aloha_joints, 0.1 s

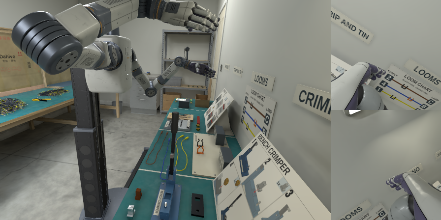R joints 11 92 35 142 -115 76 -52, 444 -302 1432, 76 50 -41, 59 -80 12, 96, tips 15 -12 123, 21 106 124, 4 106 125, -13 107 122, -28 104 102. L joints 25 33 -1 118 57 -63 69, 587 187 1230, 29 -89 -35, -95 -31 0, 96, tips 15 12 123, 21 -106 124, 4 -106 125, -13 -107 122, -28 -104 102. Torso joints 813. Base. Camera 329 -957 1333, 1 95 -31, 100 1 4
[0.441, 0.572, -0.024, 2.052, 0.998, -1.097, 1.212, 1.00, 0.015, 0.012, 0.123, 0.021, -0.106, 0.124, 0.004, -0.106, 0.125, -0.013, -0.107, 0.122, -0.028, -0.104, 0.102, 0.201, 1.611, 0.606, 2.473, -2.014, 1.327, -0.899, 1.00, 0.015, -0.012, 0.123, 0.021, 0.106, 0.124, 0.004, 0.106, 0.125, -0.013, 0.107, 0.122, -0.028, 0.104, 0.102, 0.813, 0.000, 0.000, 0.000]

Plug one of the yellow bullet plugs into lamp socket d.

[0.442, 0.571, -0.026, 2.057, 0.992, -1.099, 1.218, 1.00, 0.015, 0.012, 0.123, 0.021, -0.106, 0.124, 0.004, -0.106, 0.125, -0.013, -0.107, 0.122, -0.028, -0.104, 0.102, 0.203, 1.603, 0.607, 2.472, -2.014, 1.332, -0.907, 1.00, 0.015, -0.012, 0.123, 0.021, 0.106, 0.124, 0.004, 0.106, 0.125, -0.013, 0.107, 0.122, -0.028, 0.104, 0.102, 0.813, 0.005, 0.029, -0.075]
